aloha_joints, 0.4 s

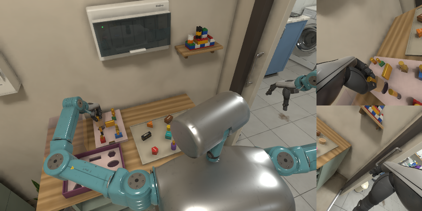R joints 133 96 -73 115 95 -97 19, 398 -463 255, 0 0 -100, 100 0 0, 96, tips 15 -12 123, 21 106 124, 4 106 125. L joints 98 66 -70 76 92 -67 -13, 623 437 110, -1 -1 -100, -93 36 0, 8, tips 15 -35 124, 24 -58 125, 6 -57 125. Torso joints 177. Base. Camera -146 208 826, 74 -12 -66, -19 -98 -3
[1.704, 1.148, -1.214, 1.328, 1.606, -1.169, -0.222, 0.08, 0.015, -0.035, 0.124, 0.024, -0.058, 0.125, 0.006, -0.057, 0.125, 2.323, 1.683, -1.274, 2.015, 1.650, -1.697, 0.340, 1.00, 0.015, -0.012, 0.123, 0.021, 0.106, 0.124, 0.004, 0.106, 0.125, 0.177, 0.000, 0.000, 0.000]

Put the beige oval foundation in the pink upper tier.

[1.657, 1.159, -1.220, 1.348, 1.592, -1.113, -0.221, 0.00, 0.017, -0.044, 0.121, 0.023, -0.052, 0.123, 0.006, -0.054, 0.123, 2.323, 1.682, -1.275, 2.015, 1.649, -1.697, 0.340, 1.00, 0.015, -0.012, 0.123, 0.021, 0.106, 0.124, 0.004, 0.106, 0.125, 0.177, 0.000, 0.000, 0.000]
